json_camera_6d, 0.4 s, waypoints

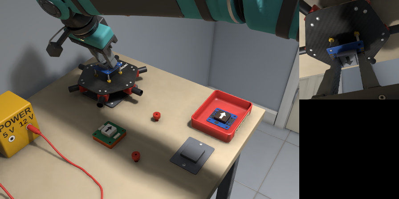R -108 -100 798, 26 48 83, -81 -36 47, 30. Camera 1329, -2 -77 -64
{"arm": {"position": [-0.108, -0.100, 0.798], "rotation": [-0.529, 0.796, -0.293, -0.806, -0.364, 0.466], "gripper": 0.030}}

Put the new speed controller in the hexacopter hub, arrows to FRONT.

{"arm": {"position": [-0.107, -0.089, 0.806], "rotation": [-0.529, 0.797, -0.293, -0.806, -0.363, 0.467], "gripper": 0.024}}
